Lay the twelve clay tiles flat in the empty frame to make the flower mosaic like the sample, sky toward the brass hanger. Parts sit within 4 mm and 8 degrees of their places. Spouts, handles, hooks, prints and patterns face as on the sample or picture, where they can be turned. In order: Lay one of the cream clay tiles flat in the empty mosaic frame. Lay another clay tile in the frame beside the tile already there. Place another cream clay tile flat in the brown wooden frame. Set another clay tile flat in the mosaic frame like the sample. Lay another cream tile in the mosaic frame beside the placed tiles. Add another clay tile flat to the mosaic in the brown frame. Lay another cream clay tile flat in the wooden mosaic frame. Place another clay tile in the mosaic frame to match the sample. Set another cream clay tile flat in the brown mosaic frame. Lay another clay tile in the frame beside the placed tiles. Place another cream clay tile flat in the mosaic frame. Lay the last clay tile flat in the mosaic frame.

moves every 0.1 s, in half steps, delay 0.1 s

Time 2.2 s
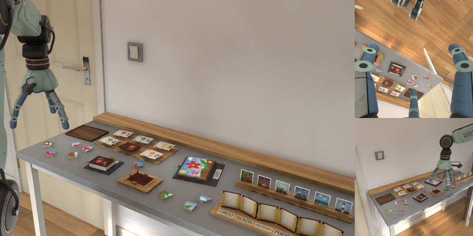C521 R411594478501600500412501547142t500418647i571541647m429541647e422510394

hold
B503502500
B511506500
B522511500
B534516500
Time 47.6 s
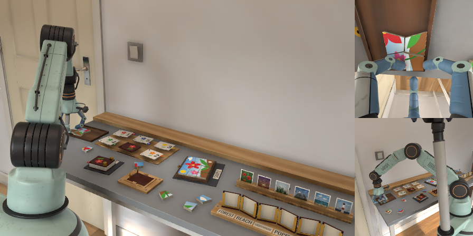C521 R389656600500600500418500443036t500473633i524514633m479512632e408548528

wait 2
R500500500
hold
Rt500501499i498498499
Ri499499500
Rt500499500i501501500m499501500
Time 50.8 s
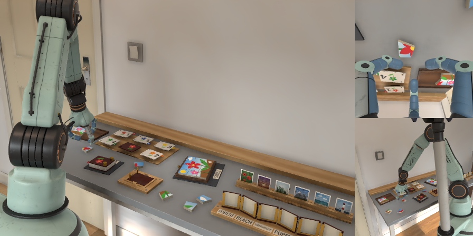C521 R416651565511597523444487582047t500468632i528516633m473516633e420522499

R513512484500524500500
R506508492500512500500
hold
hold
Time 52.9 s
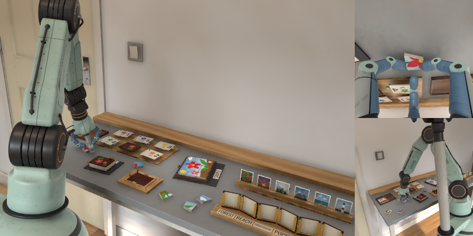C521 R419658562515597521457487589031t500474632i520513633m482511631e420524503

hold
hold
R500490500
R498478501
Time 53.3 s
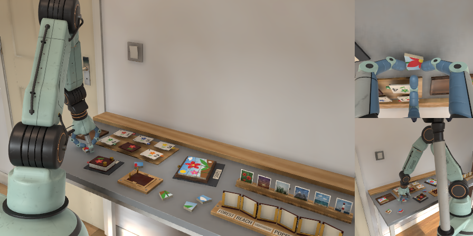C521 R419658562515597521457487589029t500475633i520513633m484510631e420524503

R498462507500506500500
R497456513500514500500
R496466524500528500500i498496498
R494484536498542501500
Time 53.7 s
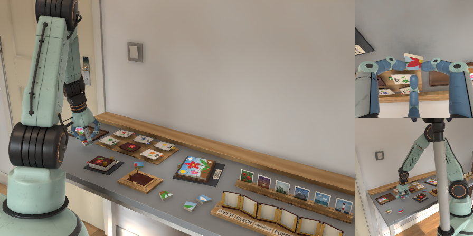C521 R419650564516597520464487592029t500475633i520513633m484510631e420521498

R492496553498558501500
R491500564500572500500
R489500569499578498500
R487500573499582498500
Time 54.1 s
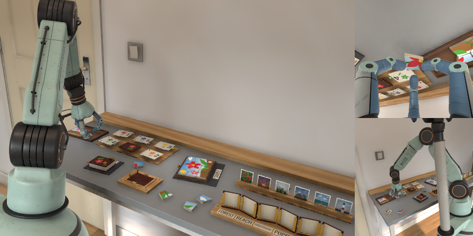C521 R417648576523597510510487599029t500475633i520513633m484510631e417526506

R489500571500580500500
R489502569500576500500
R491506559502566499500
R494510546502552499500
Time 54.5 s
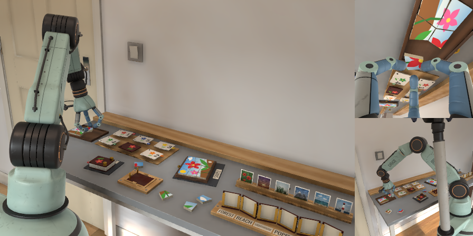C521 R415649590525597494563488577029t500475633i520513633m484510631e413539521

R497512531501536502500
R498514520501522502500
R500510510502510499500
hold
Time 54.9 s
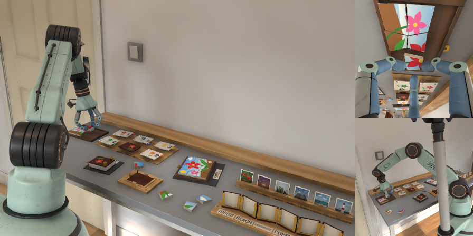C521 R414651596523597489580488559029t500475633i520513633m484510631e412547528

R500500500
hold
hold
R503508500
R503514500
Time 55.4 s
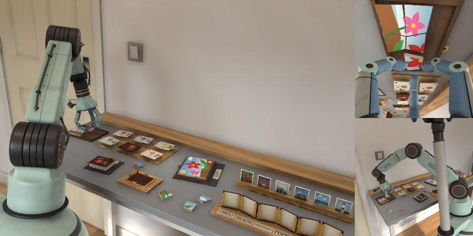C521 R414651596524597489580487559029t500475633i520513633m484510631e412548529

R503516500
R501514502
R498512501
R497508503
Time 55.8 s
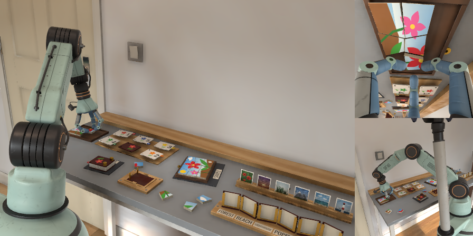C521 R415655597524597489580487559029t500475633i520513633m484510631e412550530

R497506503
hold
hold
hold
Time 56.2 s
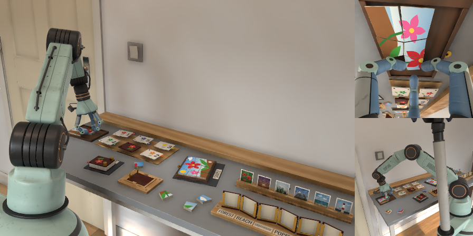C521 R414656597524597489580487559029t500475633i520513633m484510631e412550530

Rt500501499i499498499
Rt500501500i499500500
Rt500498500i502501500m498501500
Rt500495500i504502500m496502500
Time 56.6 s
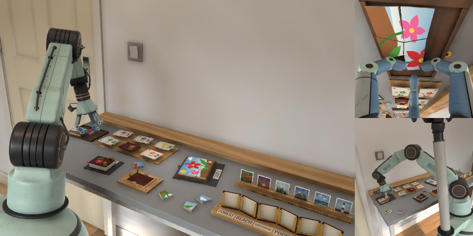C521 R414656597524597489580487559029t500475633i520513633m484510631e412550530

Ri505502500m493504500
Rt500498500m494503501
Rt500501500i502500499
Rm498501501
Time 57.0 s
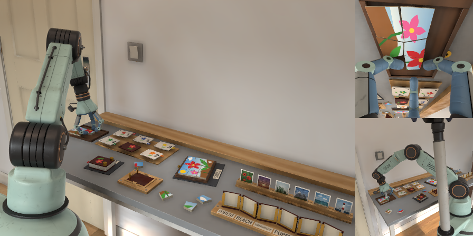C521 R414656597524597489580487559040t500470633i524515633m477513632e412550530

hold
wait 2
R500490500
R499480498t500497500i503502500m496502500
R496474493500498503500
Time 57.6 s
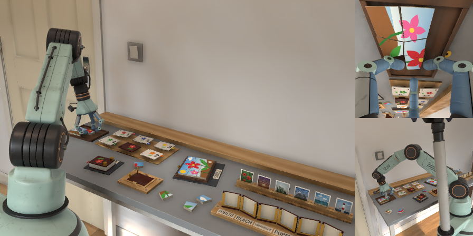C521 R414655597524597489580487559040t500472633i525514633m476514632e412550530

R492474484501496504500i502501500m497502500
R483482467504490507500
R472492448505484512500
R463498427506480516500
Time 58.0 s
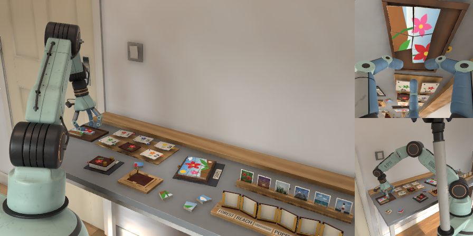C521 R411650592520598492577489563047t500469633i527516633m473516632e413541523

R455498410505474519500
R451498403504472517500
R450500398502470519500
R449500400501470517500
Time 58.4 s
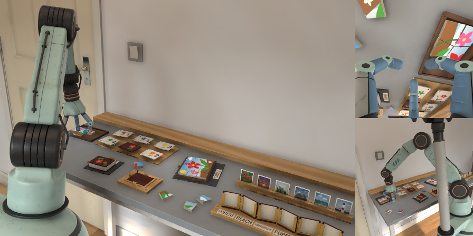C521 R402650575510600499566495575047t500469633i527516633m473516632e413531512

R451500406500472513500
R456504417498476507500
R465510433498480504500
R476514455498486501500
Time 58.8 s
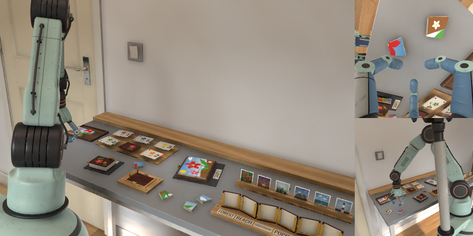C521 R392650555501600501550499587047t500469633i527516633m473516632e413523501

R487514475498492501500
R493510488
hold
hold
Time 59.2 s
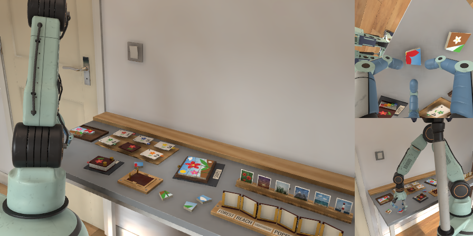C521 R388653548500600500543500590047t500469633i527516633m473516632e412522500

hold
R501506502500498500500
R500514500
R500522500500498500500
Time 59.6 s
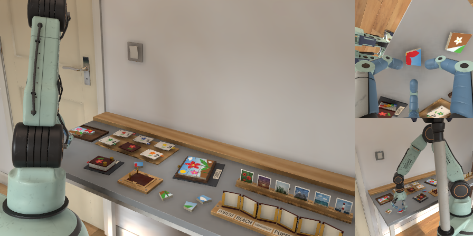C521 R388655548500600500542500591047t500469633i527516633m473516632e412523501

R500524500
R502520499
R500510500
R500504500
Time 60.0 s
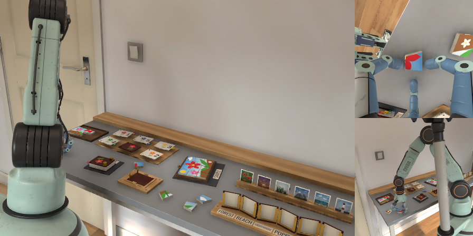C521 R388659548499600500542500591047t500469633i527516633m473516632e411525504

hold
hold
Rt500505500i496498500m504498500
Rt500509500
Rt500507500i496498500m504498500
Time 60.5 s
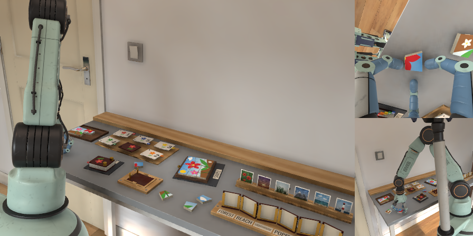C521 R388659548499600500542500591045t500470633i527515633m473516632e411525504

Rt500505500i496497500m504497500
Rt500499500i500499500m504497500
Rt500499499i499499499m500499500
Rt500501498i496497498m501499499
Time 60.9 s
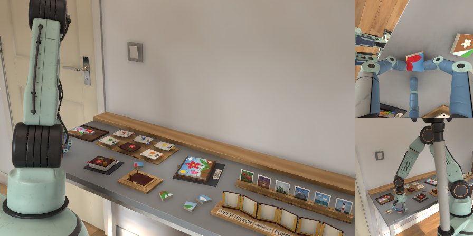C521 R388659548499600500542500591035t500475633i524514633m479512632e411525504

Ri497498498
Rt500503499m502500499
hold
Ri498497499
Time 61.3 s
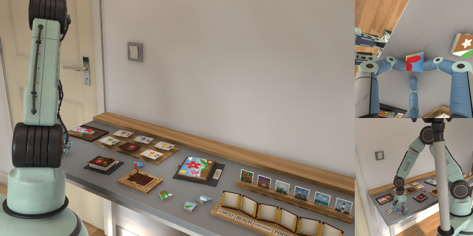C521 R388659548499600500542500591035t500475633i523514633m479512632e411525504

Rt500502499
hold
R500498500
R500488500
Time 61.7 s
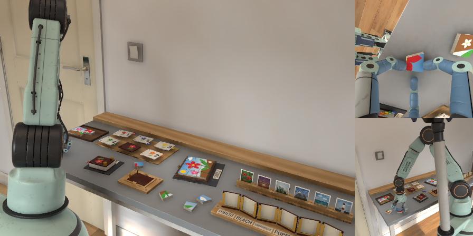C521 R388659548499600500542500591034t500475633i523515633m480512631e411525504

R501474502
R505462509500502500500
R511458522500506500500
R523470543500514500500
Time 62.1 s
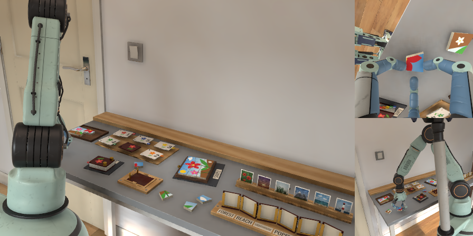C521 R388654549500600500542500591034t500475633i523515633m480512631e412523501

R535486565500522500500
R545498587499528498500
R552500602499532498500
R559502610502534499500
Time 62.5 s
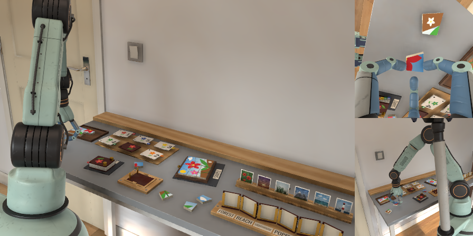C521 R395650562500600500555501583034t500475633i523515633m480512631e414525504

R559502610502534499500
R558500608502534499500
R555500605502534499500i498496498
R550504593503530500500
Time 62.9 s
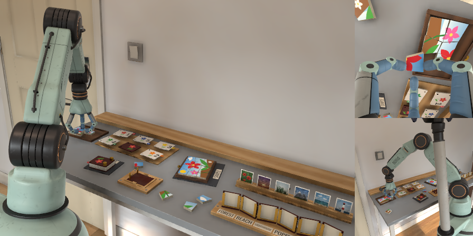C521 R408650585500600499575501567034t500475633i523515633m480512631e418535517

R541506575503524500500
R528510552502518499500
R515514531502510499500
R507510515502504499500
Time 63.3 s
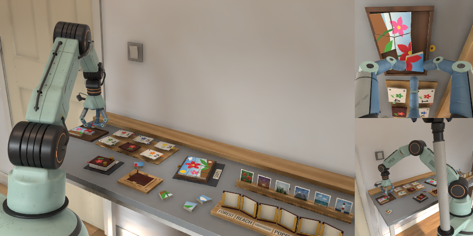C521 R417651603500600499586500550034t500475633i524514633m480512631e421547528

hold
hold
hold
R500508500500504500500
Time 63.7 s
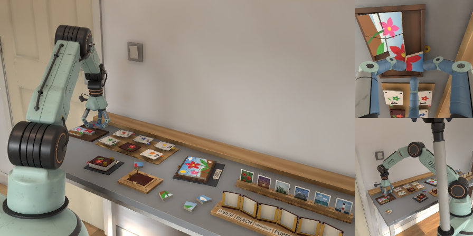C521 R418652604500600500587500550034t500475633i524514633m480512631e421547528

R500514500500506500500
R500516500
R500512497
R500508497
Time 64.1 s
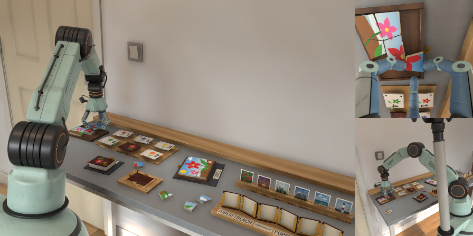C521 R418655604500600500588500547034t500475633i524514633m480512631e421548529

R497504497
R497502497
R497500497
R499502498
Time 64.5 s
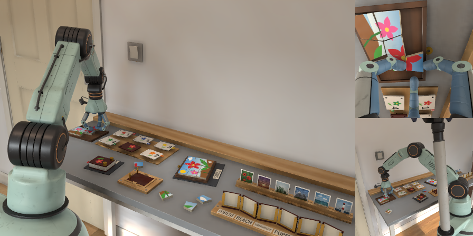C521 R418656603500600500588500547034t500475633i524514633m480512631e420548529

R500506500t500501500i498497499
Ri499499500
Rt500499500i501501500m499501500
Rt500497500i503502500m497502500
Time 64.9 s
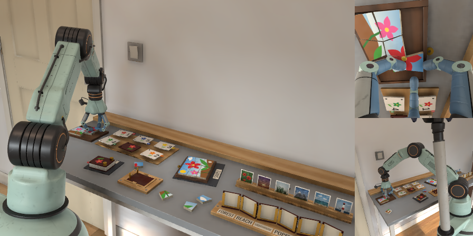C521 R418656603500600500588500547035t500475633i524514633m480512631e420548529

Rt500494500i505503501m495503500
Ri503501500m494503501
Rt500496500
hold
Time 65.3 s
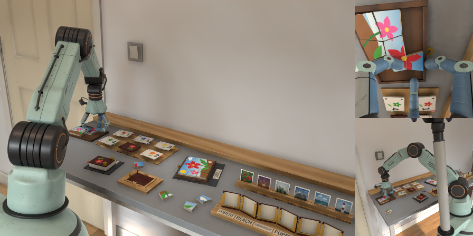C521 R418656603500600500588500547044t500470633i527516633m476515632e420548529

hold
hold
R500488500
R502474499
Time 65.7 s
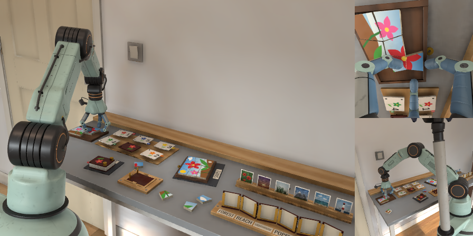C521 R418656603500600500588500547047t500468633i528516633m474516632e420548529

R506456492
R515448480
R528460462
R542478444
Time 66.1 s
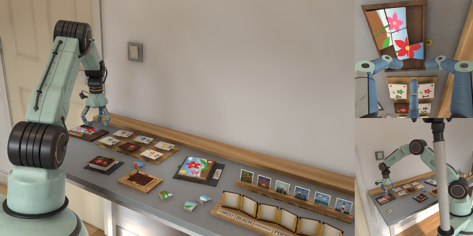C521 R421646598500600500588500547047t500468633i528516633m474516632e422541523

R557492425
R567498409499500498500
R572500402497500497500
R574500401496498495500
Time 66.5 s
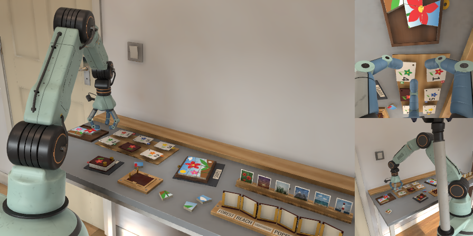C521 R433645583501600500588499547047t500468633i528516633m474516632e426533514

R574500401495498494500
R574500401495500494500
R573500404495500494500
R573500404495498494500
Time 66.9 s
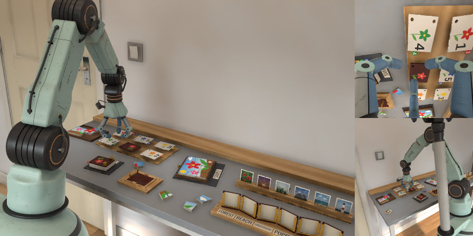C521 R451645558505600497588497548047t500468633i528516633m474516632e432523499

R573500404495498494500
R577500401495500491500
R573500404495500491500
R574498401495500494500
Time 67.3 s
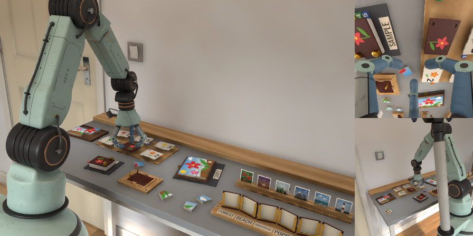C521 R467645537509599495587494549047t500468633i528516633m474516632e434519488

R575498399495498494500
R577500401495498491500
R573500404495500491500
R575500402495500494500
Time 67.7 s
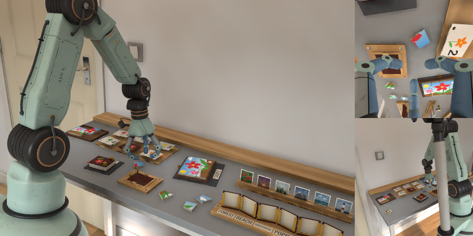C521 R481645518513599493586492550047t500468633i528516633m474516632e435516482

R577500401496500495500
R577500401496500495500
R576500404
R578500403497498497500
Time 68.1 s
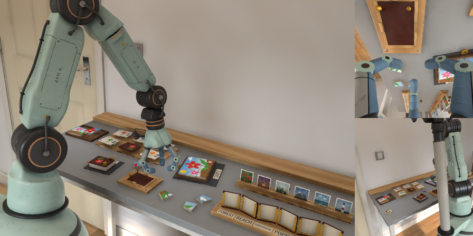C521 R496645496515598491586491550047t500468633i528516633m474516632e437516478

R578502403
R575508405
R566520417
R555532432
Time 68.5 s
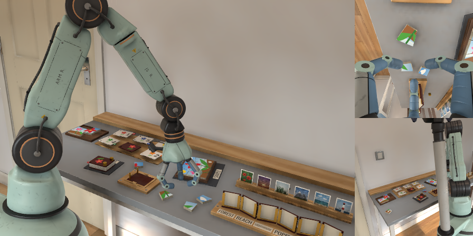C521 R512647476516598491586491551047t500468633i528516633m474516632e446517475

R539532453
R524522473
R510510487
hold
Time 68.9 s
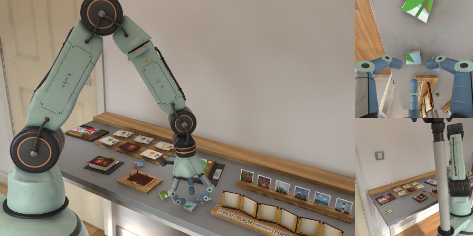C521 R519652467516598491586491551047t500468633i528516633m474516632e456521473

hold
hold
R501506502500498500500t500501500i499500500m501499500
R501514502t500502500i497499499m503498499
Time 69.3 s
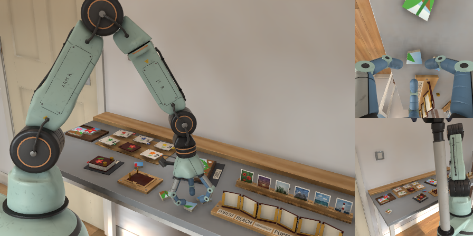C521 R519653467516598491585491551047t500468633i527516633m474515632e457522473

R500522500500498500500t500501500i499500500m501499500
R500524500t500502499i498499499m502498499
R500518500t500499500m501500500
R500510500t500500499i497498499m502499500
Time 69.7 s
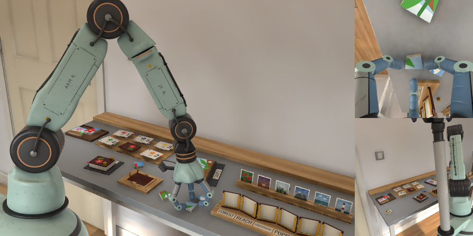C521 R519657467516598491585491552042t500470633i525515632m476514632e460524473

Rt500502500i499499500m500500501
Rt500502500
Rt500504501i497498501m504498501
Rt500505500
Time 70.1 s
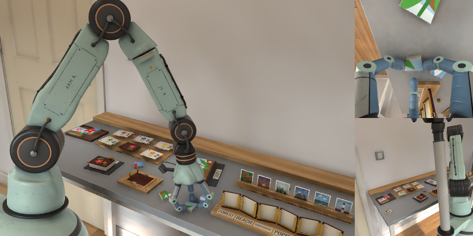C521 R519658467516598491585491552039t500472633i524514632m477513633e460524474

Rt500505500i496498500m504497500
Rt500504500i496498500m504498500
Rt500500499i498498499m502499499
Ri497497497m502499498
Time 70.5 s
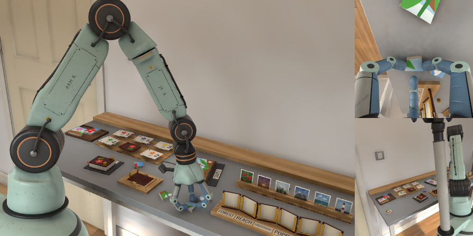C521 R519658467516598491585491552032t500475633i521513633m481511633e460524474

Rt500502498i496496497m503498498
Ri497497499
hold
hold
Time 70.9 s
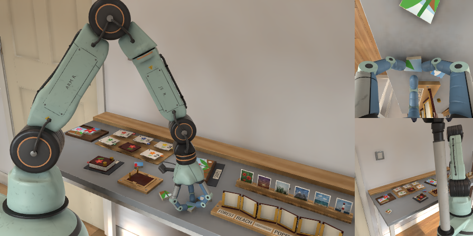C521 R519658467516598491585491552029t500474633i520513633m484509631e460524474

hold
R500488500
R498472501
R492450509500498500500i498496498
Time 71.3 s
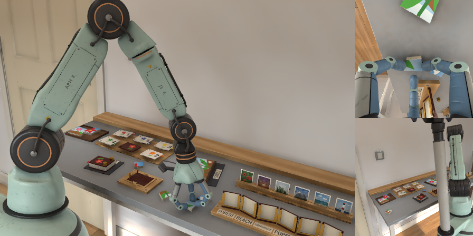C521 R519655467516598491585491552029t500474633i520513633m484509631e458523473

R484438521
R469444541
R454464561
R440484578
